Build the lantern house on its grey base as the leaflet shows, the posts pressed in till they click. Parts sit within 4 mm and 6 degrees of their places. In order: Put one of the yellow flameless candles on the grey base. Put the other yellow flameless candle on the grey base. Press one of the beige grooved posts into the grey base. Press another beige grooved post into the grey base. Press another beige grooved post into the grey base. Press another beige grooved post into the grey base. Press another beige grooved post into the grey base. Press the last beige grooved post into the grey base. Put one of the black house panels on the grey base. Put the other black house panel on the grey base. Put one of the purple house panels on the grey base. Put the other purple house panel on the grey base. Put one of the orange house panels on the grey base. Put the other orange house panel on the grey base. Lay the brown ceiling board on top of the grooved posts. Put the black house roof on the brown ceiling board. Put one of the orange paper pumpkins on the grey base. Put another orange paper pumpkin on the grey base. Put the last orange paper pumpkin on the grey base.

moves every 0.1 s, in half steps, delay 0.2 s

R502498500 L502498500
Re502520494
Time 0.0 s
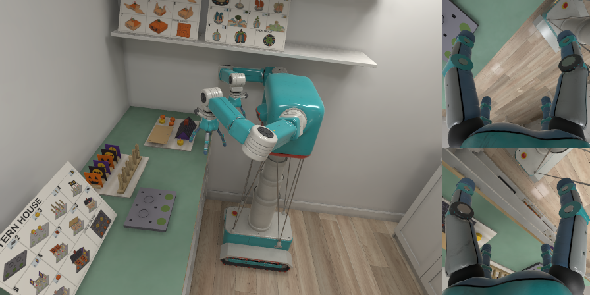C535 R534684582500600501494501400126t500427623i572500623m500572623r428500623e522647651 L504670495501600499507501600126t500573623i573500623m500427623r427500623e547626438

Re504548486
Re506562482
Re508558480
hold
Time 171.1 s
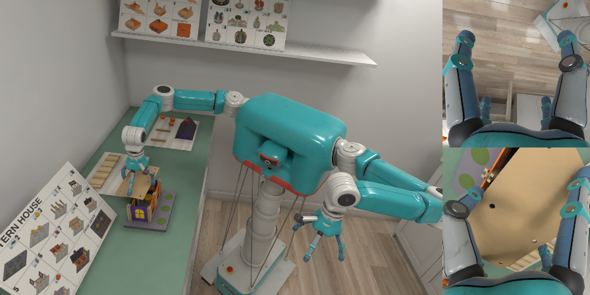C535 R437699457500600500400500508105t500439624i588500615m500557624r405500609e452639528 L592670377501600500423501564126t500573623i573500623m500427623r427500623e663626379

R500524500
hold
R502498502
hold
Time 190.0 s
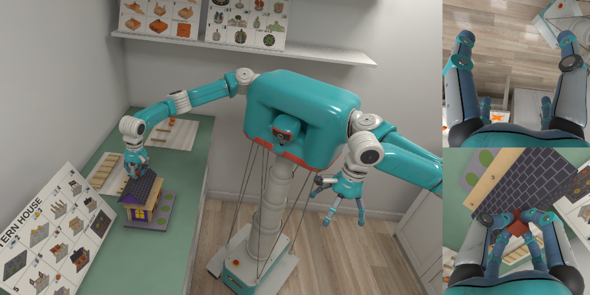C535 R438686456500600500400500505016t500486623i517500623m500516623r487500623e470637521 L601645388501600500423501564126t500573623i573500623m500427623r427500623e670611389

Rt499516491i476501486m497477486r519501489
Rt499516491i476501486m497477486r519501489
Rt499516491i476501486m497477486r519501489
Rt499516491i476501486m497477486r519501489
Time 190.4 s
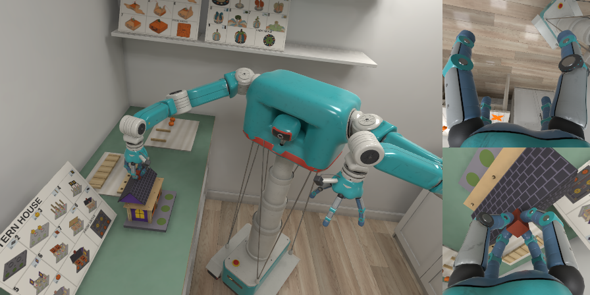C535 R438686456500600500400500505016t500486623i517500623m500516623r487500623e470638522 L601645388501600500423500564126t500573623i573500623m500427623r427500623e670611389

R510498502t499516491i476501486m497477486r519501489
R528502503t499516491i476501486m496477486r519501489
R534508505t499516490i476501486m496477486r519501489
R526516503500502500500t499516490i476501486m496477486r519501489
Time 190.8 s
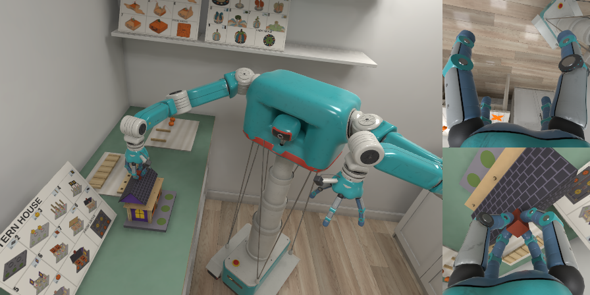C535 R441687456500600500400500505016t500486623i517500623m500516623r487500623e469639523 L601645388501600500423500564126t500573623i573500623m500427623r427500623e670611389

R516518502t499516490i476501486m496477486r519501489
R508518502t499516491i476501486m496477486r519501489
R502510502t499516491i476501486m496477486r519501489
Rt499516491i477501486m496477486r519501489
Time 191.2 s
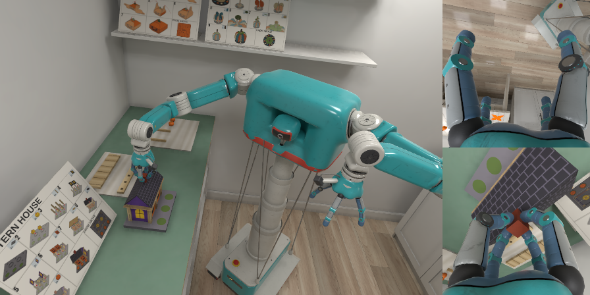C535 R445691456500600500400500506016t500486623i517500623m500516623r487500623e470642525 L601645388501600500423500564126t500573623i573500623m500427623r427500623e670611389

Rt499518489i474501483m496474483r521501487
Rt499520488i471501481m496471481r524501485
Rt499522486i469501478m496469478r527501482
R502502502t500512494i483500491m498483491r514500492
